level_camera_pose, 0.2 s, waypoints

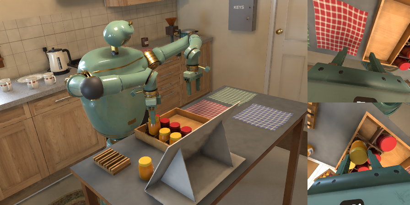R -53 583 1132, 1 100 0, 2 0 100, 51. L 176 551 1367, 1 100 -1, -72 0 -69, 66. Base. Camera 716, -4 40 91, 100 9 0
R487646533501600500502500600051 L544638592501600499428500431066 B500500500

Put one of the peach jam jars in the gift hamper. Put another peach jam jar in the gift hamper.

R487647533501600500502500600041
